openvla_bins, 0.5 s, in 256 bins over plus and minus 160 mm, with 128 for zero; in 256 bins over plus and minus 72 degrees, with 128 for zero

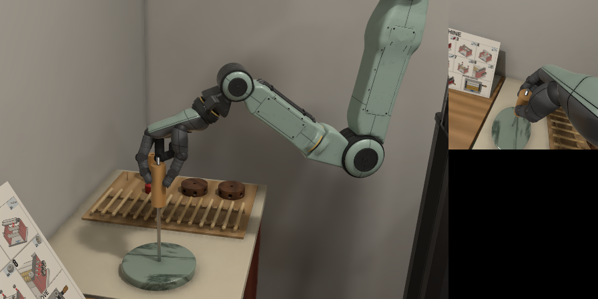R -141 60 1150, -18 98 2, -95 -18 27, 20, tips 20 36 148, 30 74 149, 8 77 149, -14 52 68. Camera 712, 3 -93 -36

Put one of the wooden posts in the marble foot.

126 185 151 128 128 128 12 128 128 128 128 128 128 128 128 128 128 128 128
